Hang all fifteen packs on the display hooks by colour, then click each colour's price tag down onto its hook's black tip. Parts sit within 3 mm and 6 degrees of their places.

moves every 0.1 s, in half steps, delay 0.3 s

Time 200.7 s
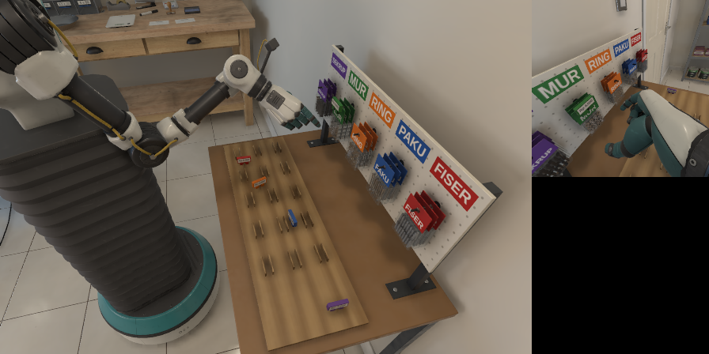C545 R528614419561570538554498416048t515504624i515590626m506544574r490541566l478540559e420619397

R476530485500460500500
R476528485500460500500
R476530485501460502500
R477528487501460502500
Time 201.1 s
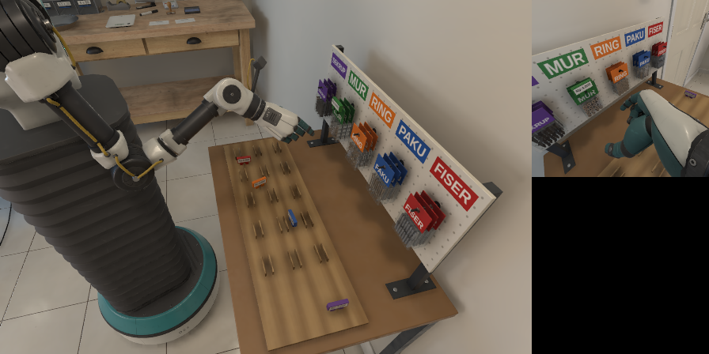C545 R522621417549570553575498433048t515504624i515590626m506544574r490541566l479539560e414624381

R477528488500460500500
R477530487500460500500
R477530487500462500500
R479530486500462500500
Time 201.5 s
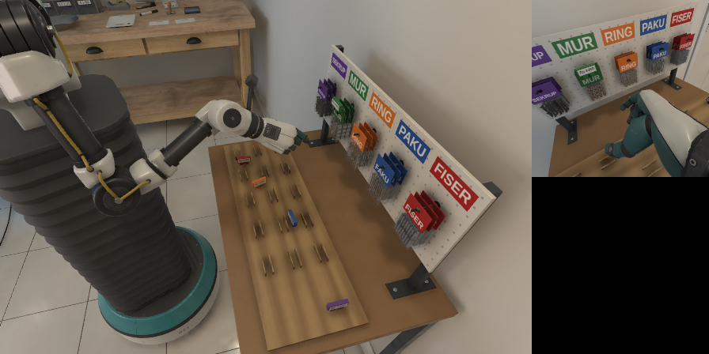C545 R517628414532570564590499456048t515504624i515590626m506544574r490541566l479539560e412623361

R479530488500460500500
R479530488499460503500
R477530488499460503500
R477530488500460500500
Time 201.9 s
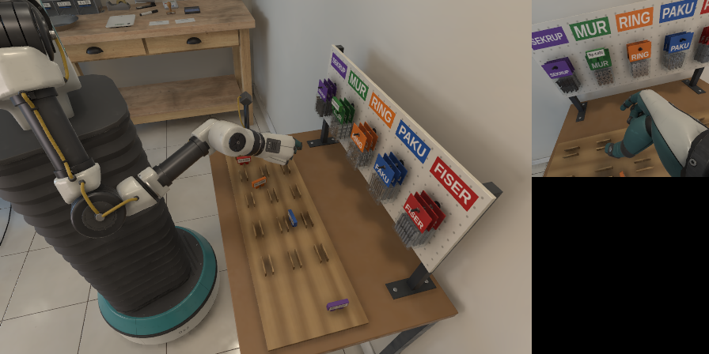C545 R512634411514570570598499482048t515504624i515590626m506544574r490541566l479539560e413617342

R479530488500462500500
R477532488500462500500
R477532488501462502500
R477530488501462502500
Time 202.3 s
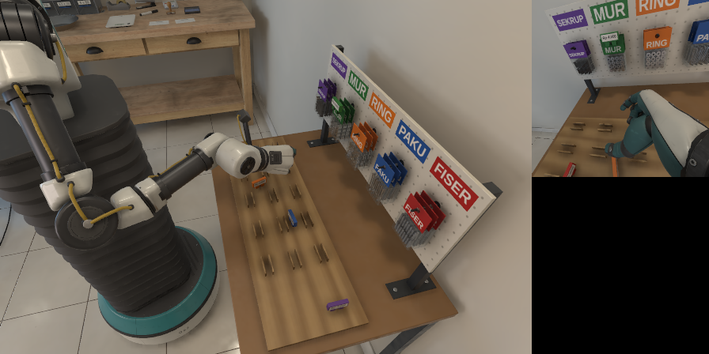C545 R507641409494570571600499510048t515504624i515590626m506544574r490541566l479539560e417608329

R478528490500464500500
R481524494500470500500
R484518495500476500500
R489510497498482501500
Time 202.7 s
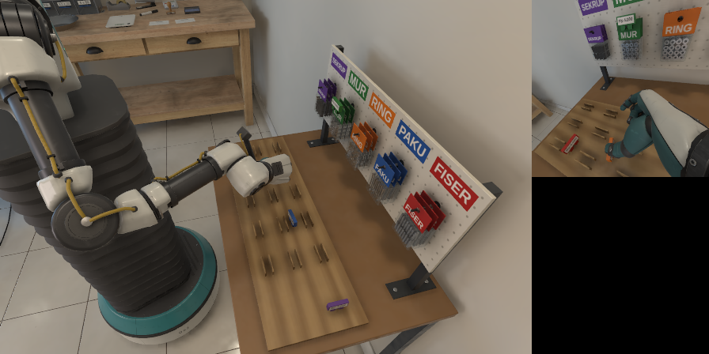C545 R502648406475570567594500535048t515504624i515590626m506544574r490541566l479539560e422602324

R491508499498488501500
R494504500500494500500
R494502500500496500500
hold
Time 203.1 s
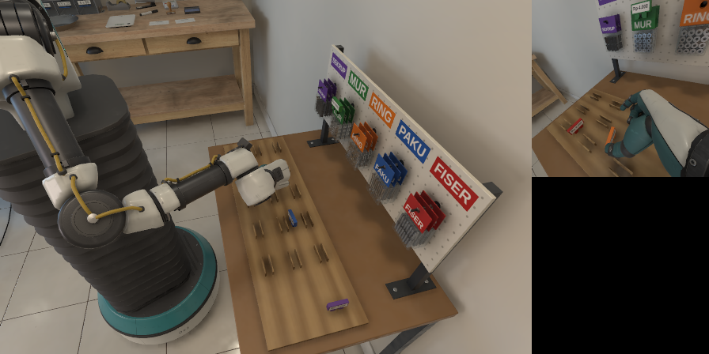C545 R499651404465570562587500549048t515504624i515590626m506544574r490541566l479539560e425600324

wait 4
R501498504
R501500504
hold
hold
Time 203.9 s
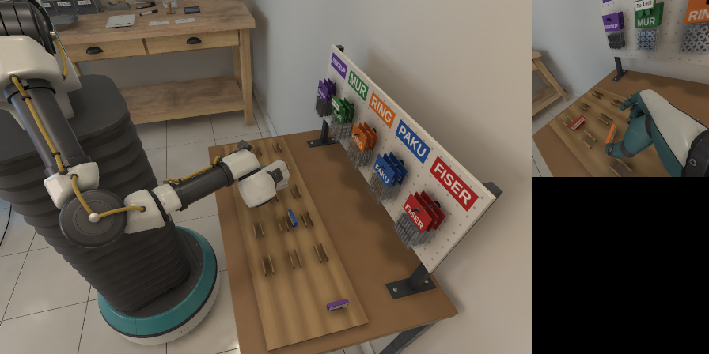C545 R498652404464570561586500551048t515504624i515590626m506544574r490541566l479539560e426601325

R499496503
hold
R497502505
R496510508
R492526513
R490542520497500499500
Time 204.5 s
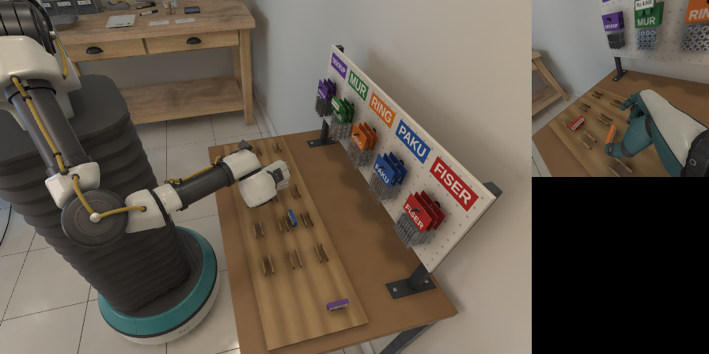C545 R498653404464570561586500551048t515504624i515590626m506544574r490541566l479539560e426601325

R485552526
R484552528
R486542521
R490532516
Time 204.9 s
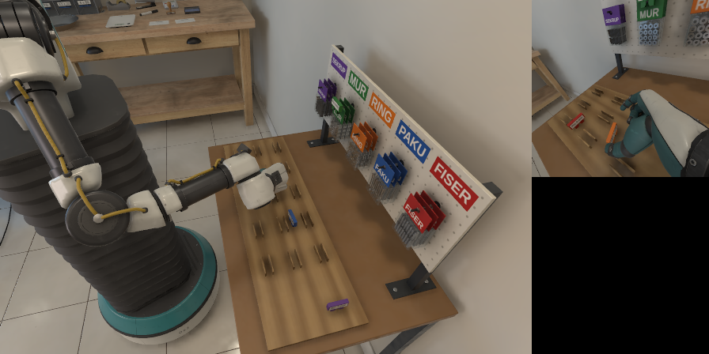C545 R497658406464570561586500551048t515504624i515590626m506544574r490541566l479539560e424605329

R495520510
R496512506
R497504503
hold
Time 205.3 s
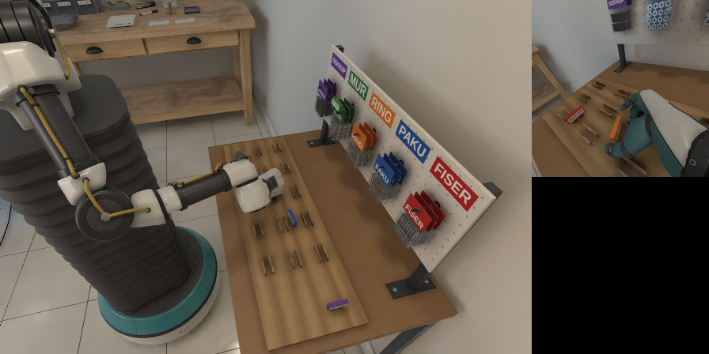C545 R495667411464571561586500551048t515504624i515590626m506544574r490541566l479539560e421612337

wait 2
R501500502t500511500i500489500
R500502500t500512500
Rt500511500i500489500
Rt500510500i500489500
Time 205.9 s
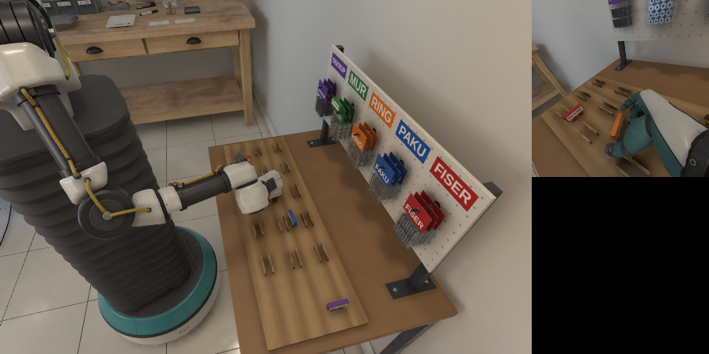C545 R494669411464571561586500551048t515504624i515590626m506544574r490541566l479539560e421613338

R499496503t500509500i500495500
Rt500500499i500496499
Rt501508499i501489498m500500498r500500498l500501498
R499496503t501516497i502480496m500500497r500500497l500500497
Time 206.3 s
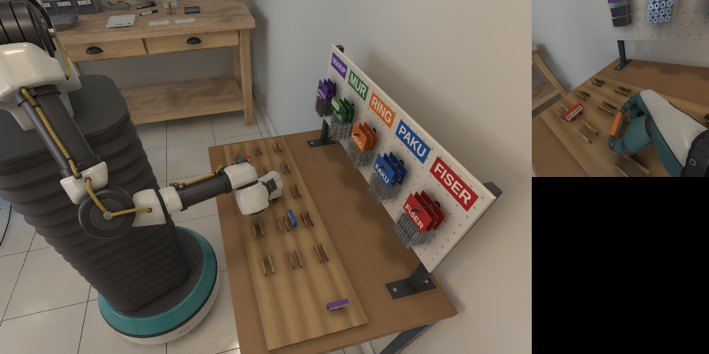C545 R495670411464571561586500551030t515515625i515578626m506544574r490541566l479539560e421613339

R499486503t501521496i502480495m500500497l501500497
R498472501t502524495i503478495m500500497r500500497l501500497
R500448500m500500497r500500497
R502428499500502500500m500500497l500500498
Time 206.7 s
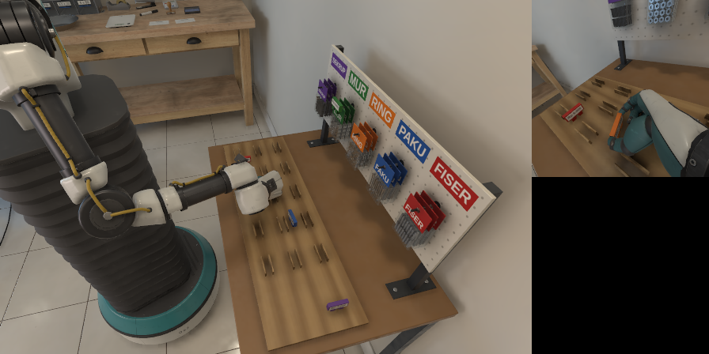C545 R495670411464571561586500551029t515515624i515575625m506544573r490541564l479539558e421613339

R511420496500510500500i502478495m500500497r500500497l500500498
R521426493500520500500
R529440491500530500500m500500497r500500497l500501498
R532450489500536500500
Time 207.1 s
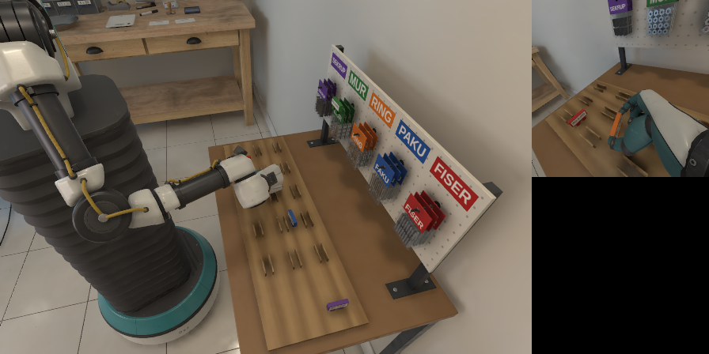C545 R495661411464571561586500551028t515516624i516575625m506544569r491540561l479539555e421610334

R534456489501540502500m500500497r499501498l500501498
R534456489502540499500
R534456489502540499500
R533458491500540500500m500501499r500501499l500501499
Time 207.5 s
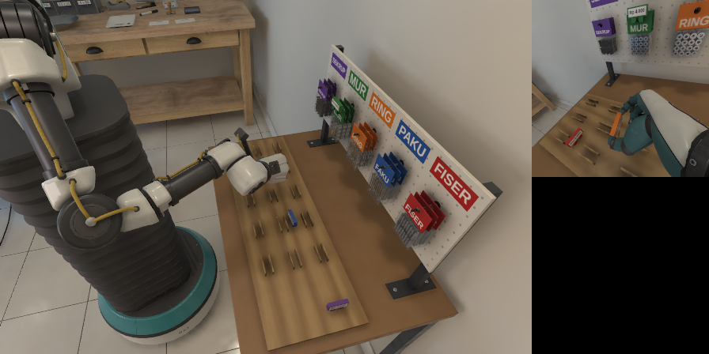C545 R501649409476571566594500534028t515516624i516575625m506544566r491540558l479540553e421605327

R533460491500540500500
R533460491500542500500
R533460491500542500500r500501499
R534460493500542500500
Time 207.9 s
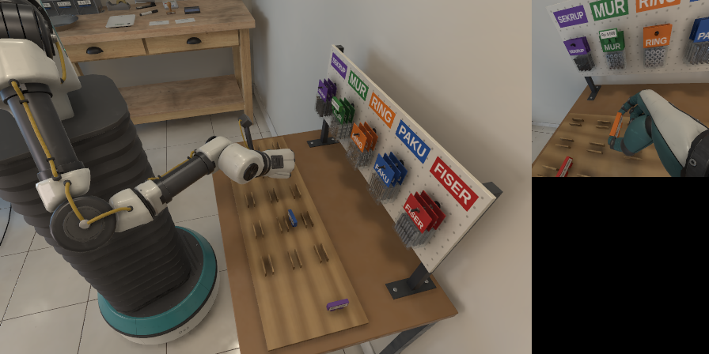C545 R508640406495571570600500507028t515516624i516575625m506544564r490541557l478541551e418605326

R532462494500540500500
R531462492500540500500
R531462492500540500500
R532462494500540500500
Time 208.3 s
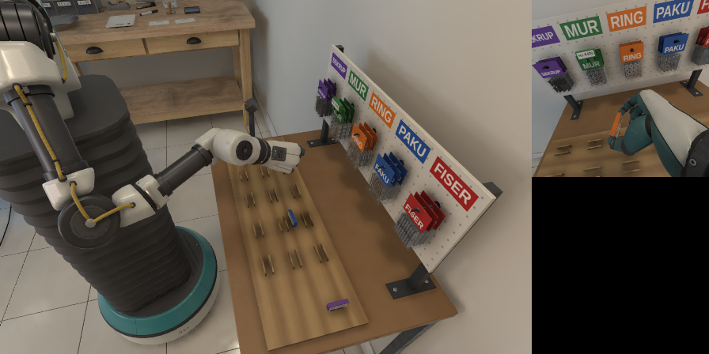C545 R516633404515571569598500479029t515516624i516575625m506545563r490542556l478541551e417610331

R532462494500540500500
R534462493500540500500
R534460493497542499500
R534460493497540499500
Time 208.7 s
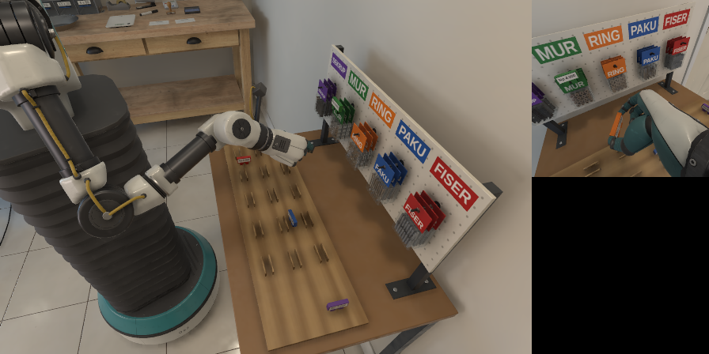C545 R523625402533570563588501453029t515516624i516575625m506545563r490542556l478541551e419615342

R534460493500540500500
R535458493500540500500
R535458493500542500500
R536456495498540501500
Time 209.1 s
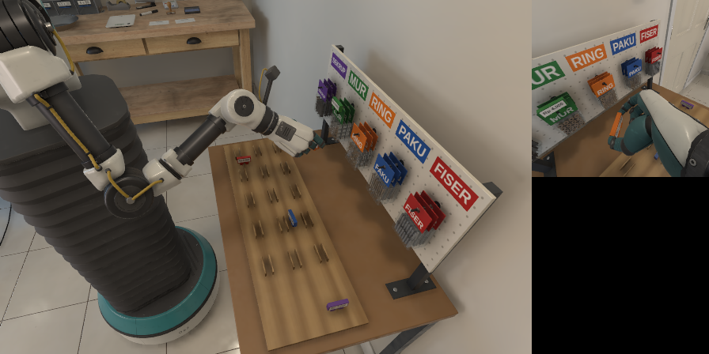C545 R531618399549571551572500431029t515516624i516575625m506545563r490542556l478541551e424619357

R534458495498538501500
R532460494500536500500
R527464493500530500500
R522468495500524500500
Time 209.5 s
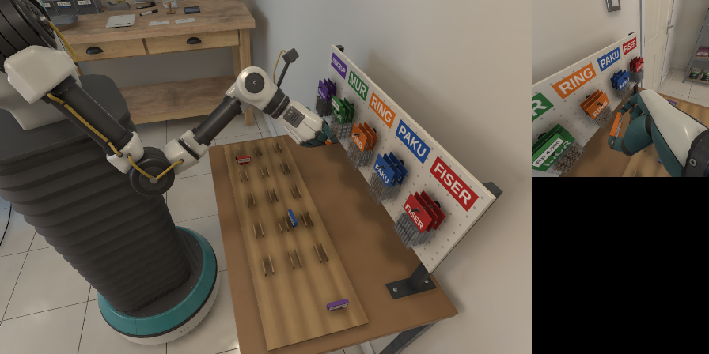C545 R539610397561571536550500413029t515516624i516575625m506545563r490542556l478541551e433617373

R516476497500518500500
R510484499499512498500
R506488498499508498500t503522496
hold
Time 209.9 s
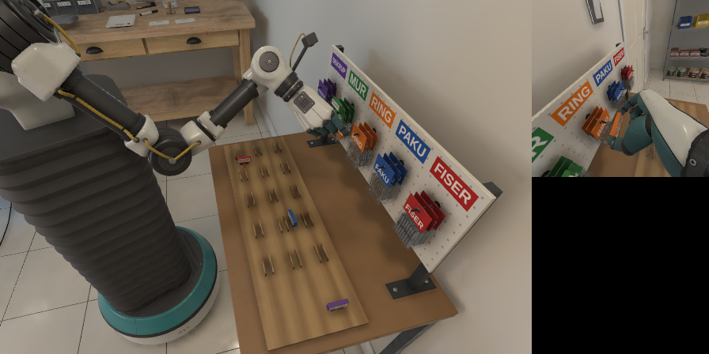C545 R545603395567571522531500405029t515516624i516575625m506545563r490542556l478541551e441611383

R498492501500502500500
hold
hold
hold
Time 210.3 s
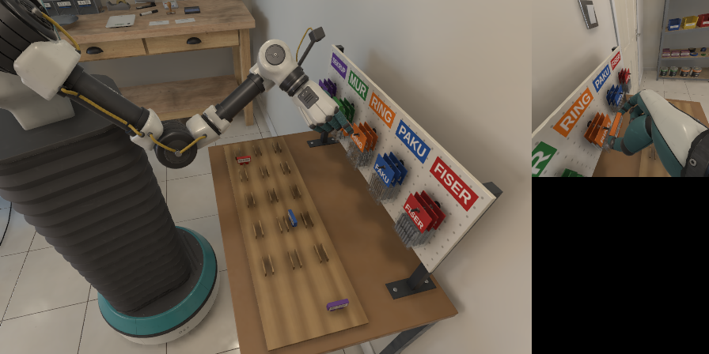C545 R547601394569571517524500403029t516516624i516575625m506545563r490542556l478541551e444609386

hold
hold
R496496499
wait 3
R507496502
R520496504499498498500
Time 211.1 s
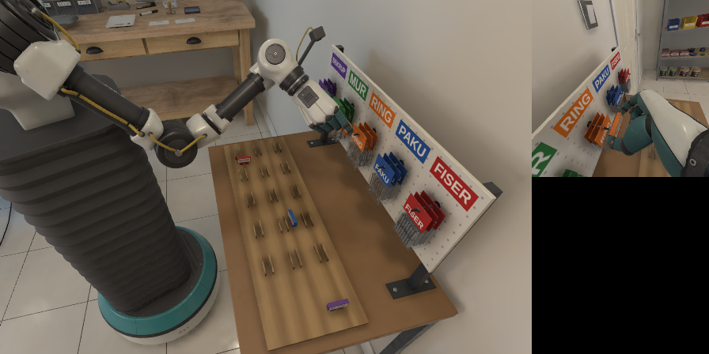C545 R547601394569571517524500403029t516516624i516575625m506545563r490542556l478541551e444609386

R534498508497496499500
R539500508497496499500
R530506507500496500500
R514516504
R501522502
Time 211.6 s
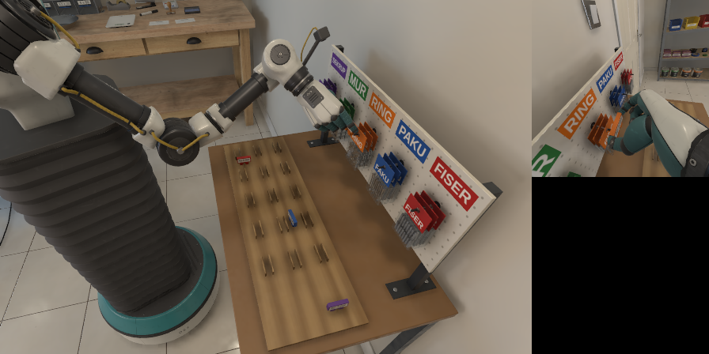C545 R551602395569571518525500403029t516516624i516575625m506545563r490542556l478541551e446607387

R496520501
R496514501
R498508501t501523495
hold
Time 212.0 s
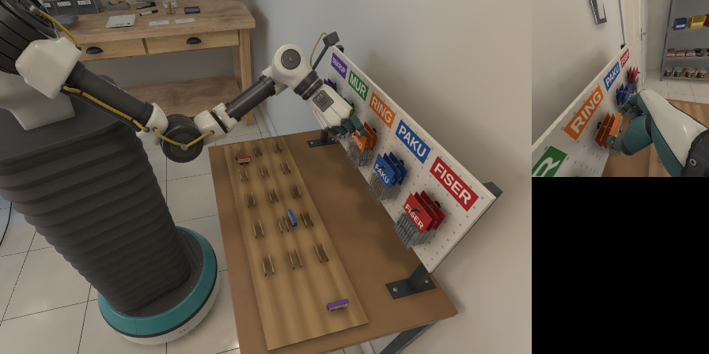C545 R556605396568571519527500404029t516516624i516575625m506545563r490542556l478541551e447606387

hold
R498510501t500531492i503470491
R498516501t500533491i503468490
R496524501t500534491
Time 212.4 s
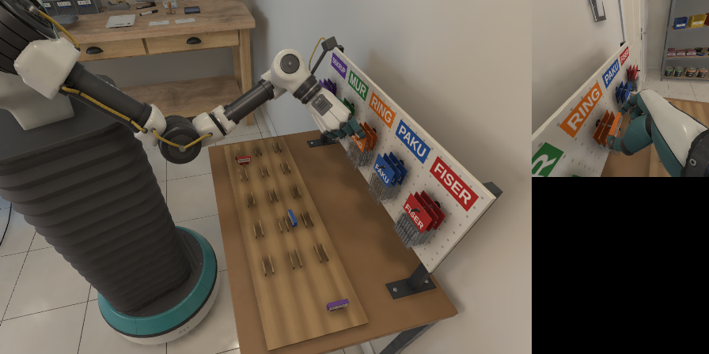C545 R555607396569570519527499404029t517516624i516575625m506545563r490542556l478541551e447607387

R498530501i503468490
R498536501
R498538501499500504500t499533491i504467489
R498536501
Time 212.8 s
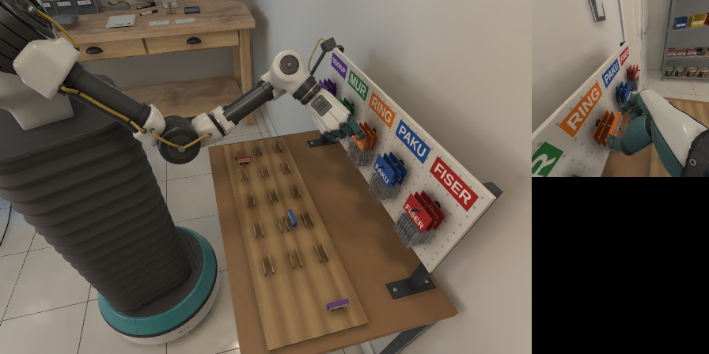C545 R555607396569569519527499404028t518517624i515575625m506545563r490542556l478541551e446607387

hold
R501510502
R501492502
R501484502
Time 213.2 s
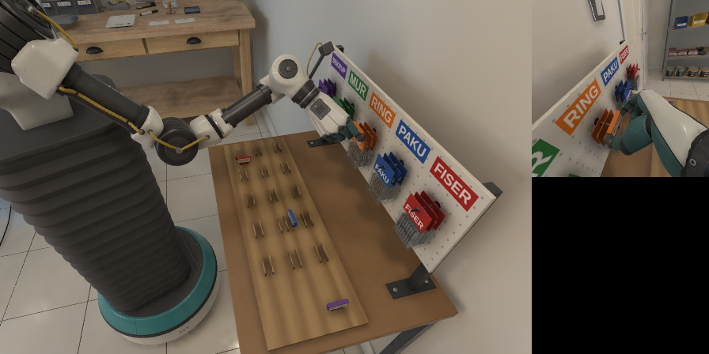C545 R555609396570569519528499404028t521516624i515574625m506545563r490542556l478541551e445608386

R498482501
R496484501t501534491
hold
hold
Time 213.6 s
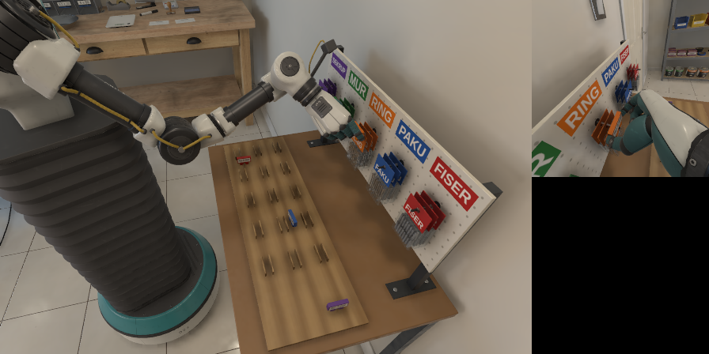C545 R556608396568570519528499404029t518516625i514574625m506545563r490542556l478541551e446607387

Rt501518497i503483497
R496488499t500500499i500499500
Rt500498500i500502500
Rt501496500i500504500
Rt500491500i500510500m500499503r500499502l500499501
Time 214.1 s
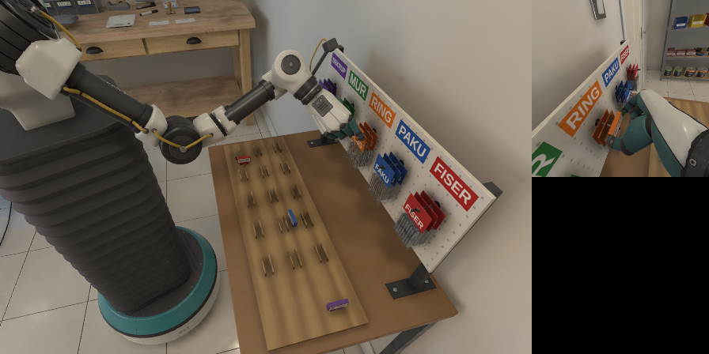C545 R556608396568571519527500404029t517516625i514575625m506545563r490542556l478541551e446607387

R494500502t499487500i501514500m500500506r500497503l501497503
R487500500t498491500i501510500m500500506r500498506l500498505
R476498497t498497500m500500506r500499504
R455500490m500499505r500500503l500500503
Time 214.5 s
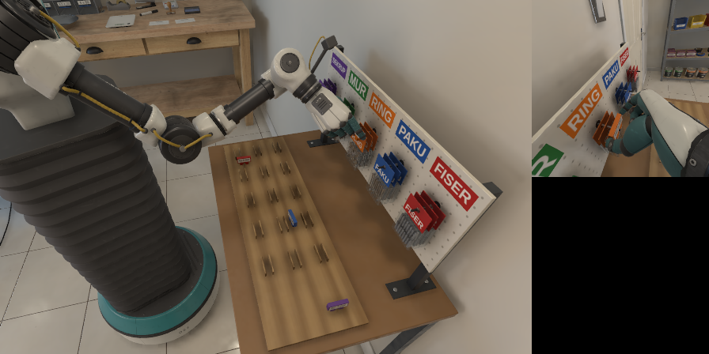C545 R555606396569570519527499404039t517509625i514582625m506544565r490542557l478541551e447607387

R436504483m500499504r500500502l500501503
R420522474t500501500m500500503r500500502
R416542469r500500502l501500502
R421566465500498500500r500500502
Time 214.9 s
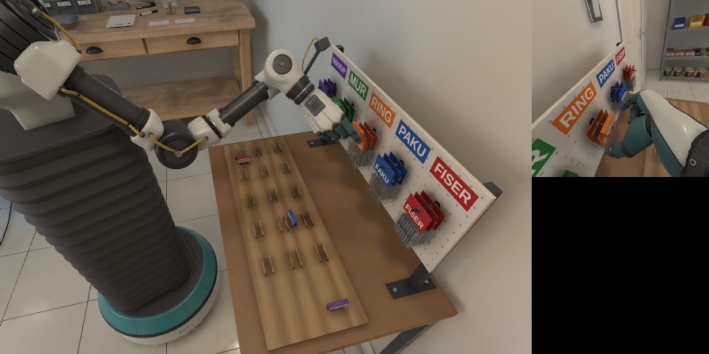C545 R550607394568570519527499404049t515503624i515589625m506544572r490540562l478539556e444609385

R434576465r500500502l501500501
R438582464500498500500r500500502l500500501
R440582463500498500500
R440582463
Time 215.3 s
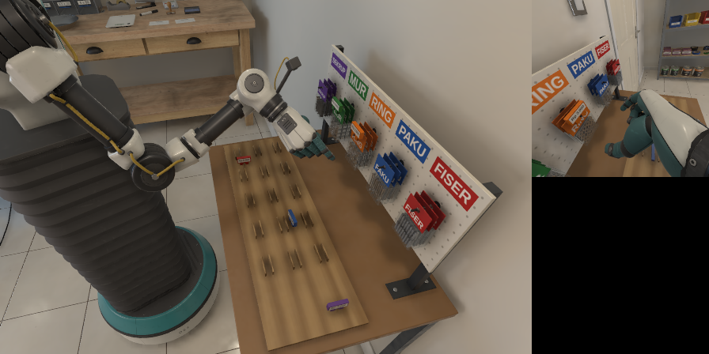C545 R534617388568570519528499404048t515503624i515589625m506544574r490540564l479539559e431618375

R440582465500498500500
R443578468
R449568472502498499500
R458556476502498499500
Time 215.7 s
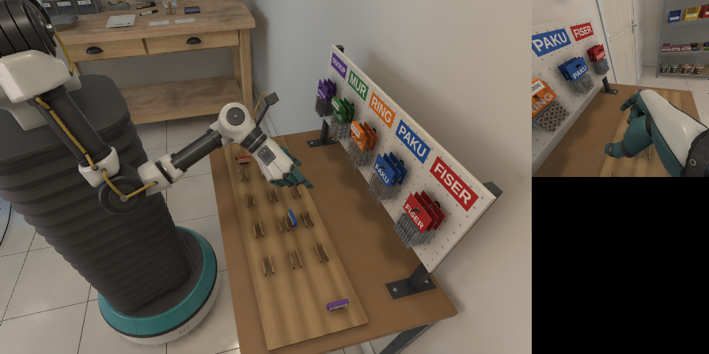C545 R522634380568570520529499404048t515503624i515589625m506544574r490540566l478539559e415623362

R467544481500498500500
R477530487
R483520493
R491512497
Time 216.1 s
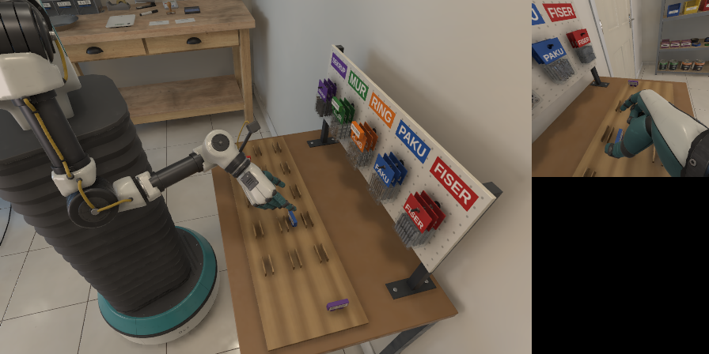C545 R513647375568570522530500405048t515503624i515589625m506544574r490540566l478539559e403623353

R493508498
hold
hold
hold
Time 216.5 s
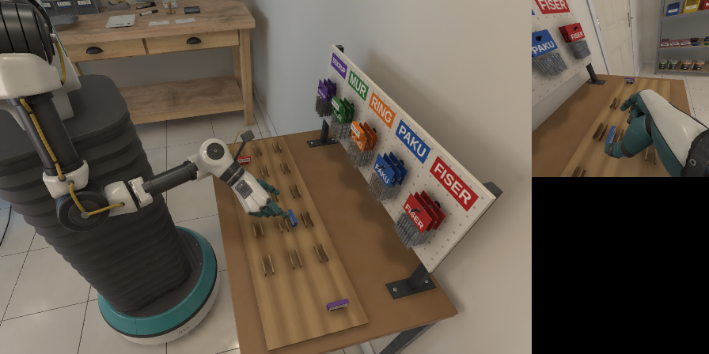C545 R510652373568570522531500405048t515503624i515589625m506544574r490540566l478539559e398623350

hold
hold
R503496503
R504496505
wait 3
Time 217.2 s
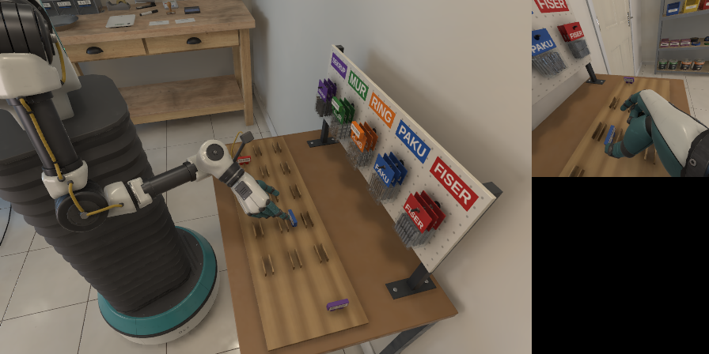C545 R510652373568570522531500405048t515503624i515589625m506544574r490540566l478539559e398623350

R503508503
R508520504
R517538507
R525552511501500502500
R527556512
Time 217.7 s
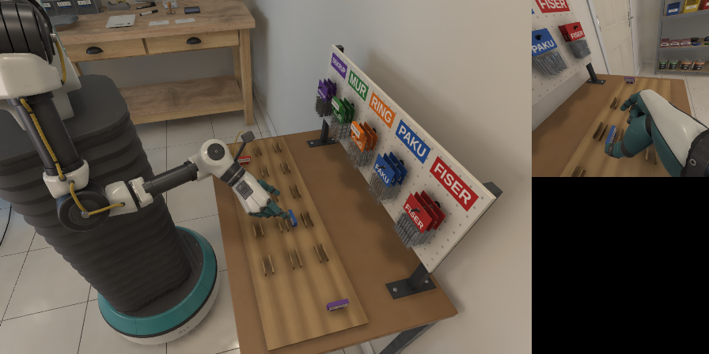C545 R510652373568570522531500405048t515503624i515589625m506544574r490540566l478539559e399623351

R525550511
R520538508
R513528506
R506516504
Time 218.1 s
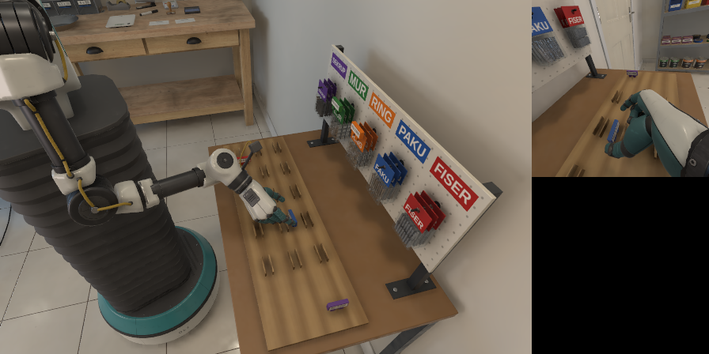C545 R515662374567571522531500405048t515503624i515589625m506544574r490540566l478539559e402624356

R503508501
R501502502
hold
hold
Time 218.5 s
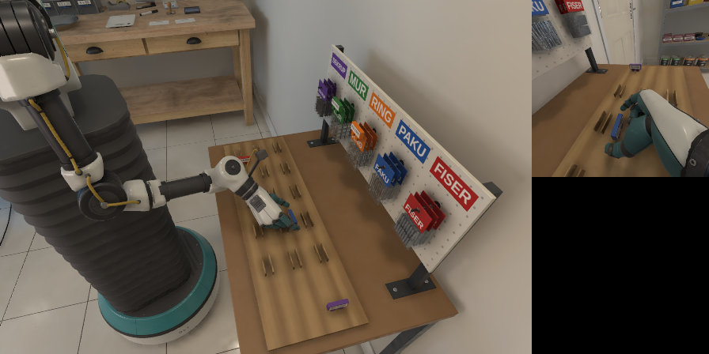C545 R518669375567571522531500405048t515503624i515589625m506544574r490540566l478539559e405624359

hold
hold
hold
R498498501
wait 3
R498496501t500511500i501488500
R497496499
Rt500511500i500488500
R498498501t500510500i500489500
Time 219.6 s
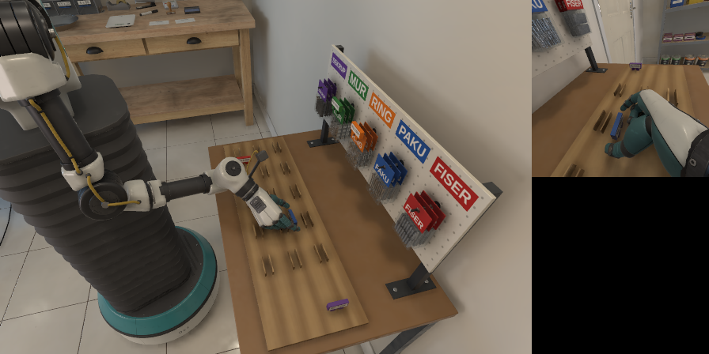C545 R518670375567571522531500405048t515503624i515589625m506544574r490540566l478539559e405624359

Rt500509500i500495500
Rt500501500
Rt500509499i501488498m500500497r500501498l500500498
R499496503t501517497i502480496r500500497l501500497
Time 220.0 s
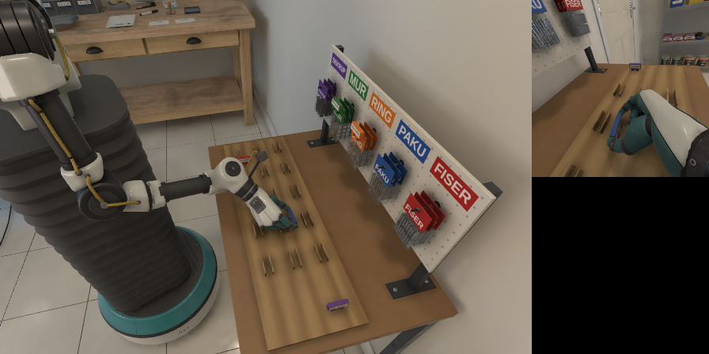C545 R518669375567571522531500405031t515514625i515577625m506544574r490540566l478539559e405624359

R501486504498498501500t501520496i502479495m500500497
R501472504t502524495i503477494m500500497r500500497l501501497
R505446503t501523495m500500497r500500497
R506424500m500500497l500500498
R522402495499502498500m500500497r500500497l500500498
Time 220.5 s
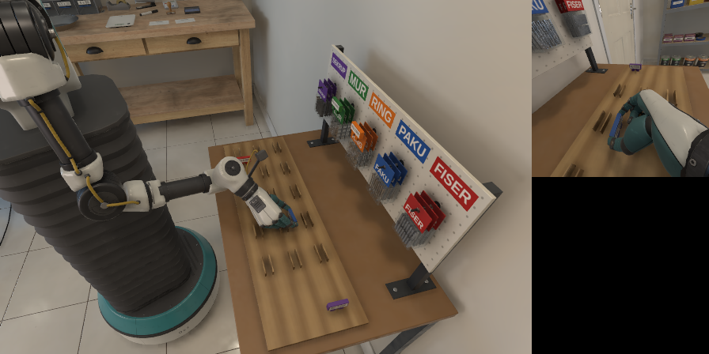C545 R518668375567571522531500405029t515515625i515575625m506544571r490540563l479539557e405624359

R537396490
R553392487500504500500m500500497r500501497l500501498
R561398482
R565400481500504500500m500500497l500501498
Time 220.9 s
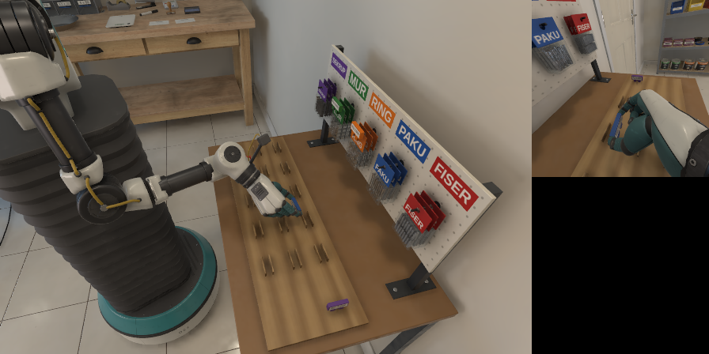C545 R520653374568571522531500405029t515516624i516575625m506544567r490540560l479540554e406623355

R565400481498504501500m500501498r499501498
R563400481498504501500
R563400481500504500500
R561402482499504498500t502523495m500500499r500502499
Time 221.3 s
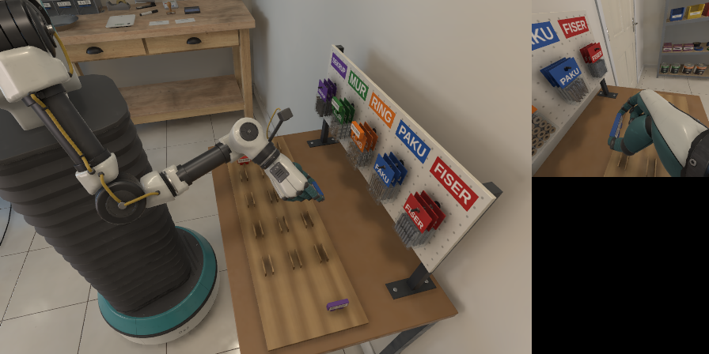C545 R533633370568571520529500404029t515516624i516575625m506544564r491541557l478541552e420619352

R556410484499504498500
R546424487500504500500
R537438490
R525454492
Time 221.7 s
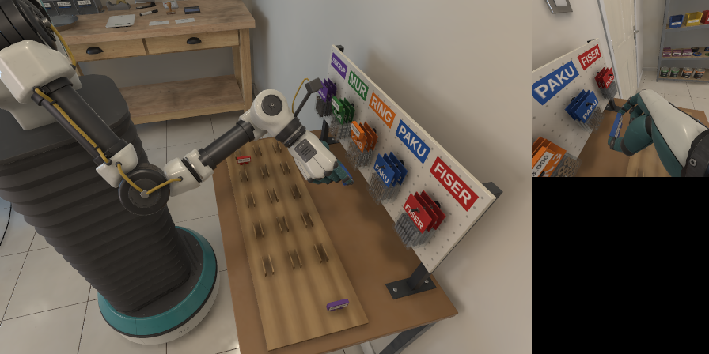C545 R546614367568571518526500404029t515516624i516575625m506545563r490542556l478541551e436611352

R517466494499502498500
R510478497
R504486499
R500492500
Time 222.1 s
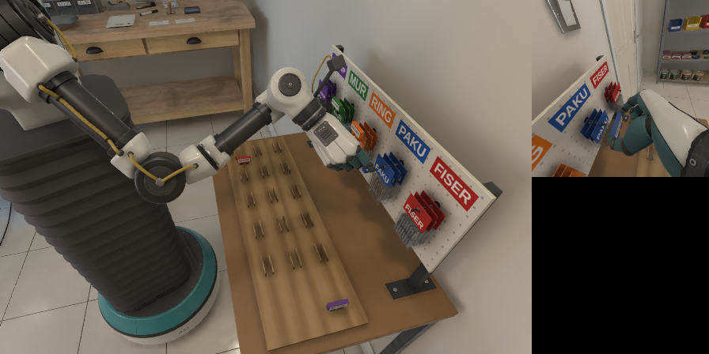C545 R553603364568571518525500403029t515516624i516575625m506545563r490543556l478541551e445605354

hold
hold
hold
hold
R496494501
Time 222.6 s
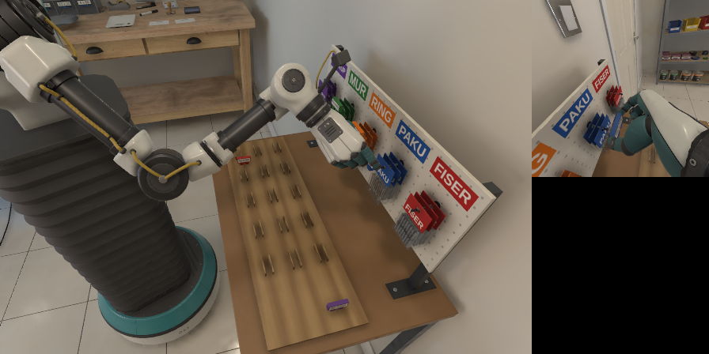C545 R554601364569571517524500403029t515516624i516575625m506545563r490543556l478541551e447604355

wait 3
R508496504t503523496
R521498508
R535498512500498500500
R539502510
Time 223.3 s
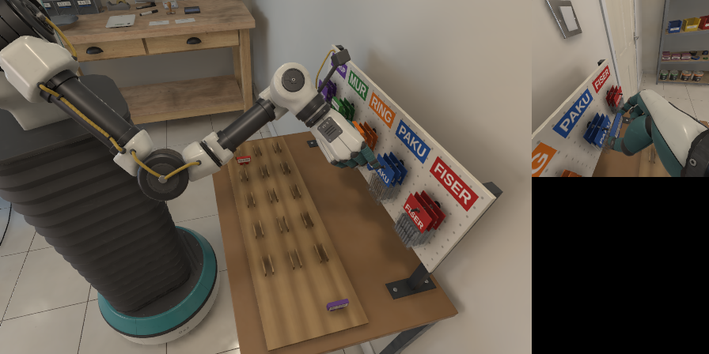C545 R554601364569571517524500403029t515516624i516575625m506545563r490543556l478541551e447604355

R530508507
R514516504
R503520501
R498520501
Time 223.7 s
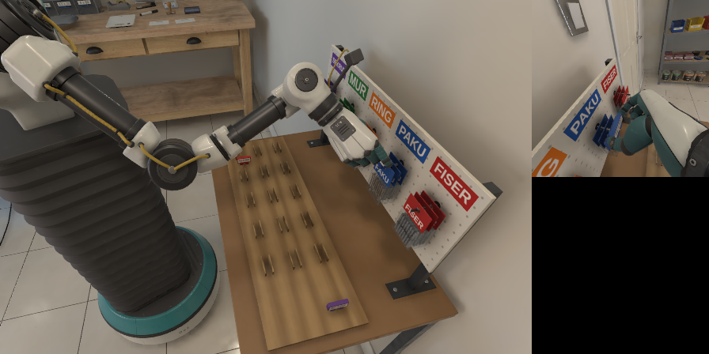C545 R562602365568571518525500403029t516515624i516574625m506545562r490543556l478541551e451602361

R496516501
R496508501
R496506501
hold
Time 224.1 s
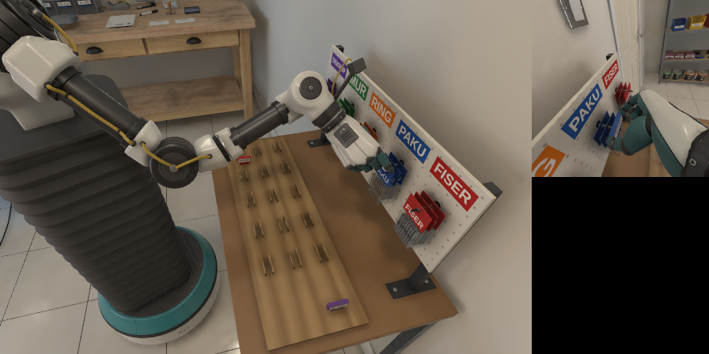C545 R563606366569571518525500403029t516515624i516574625m506545562r490543556l478541551e451602363

hold
R498510501t500532492i503469491
R498516501t500534491i503467489
R498524501
R499530503
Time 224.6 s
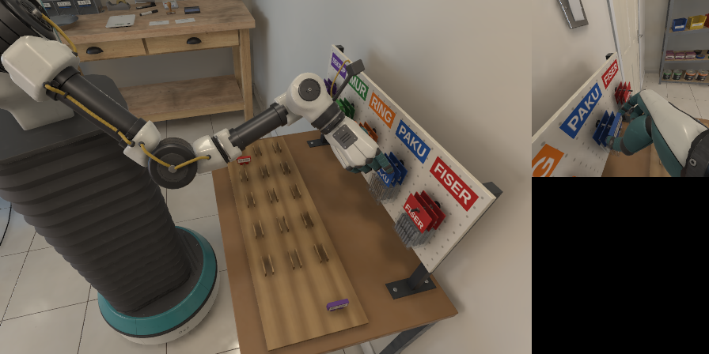C545 R563606366569570518525499403029t518515625i516574625m506545562r490543556l478541551e451603362

R499534503
R499536503
R499536503
R501532502
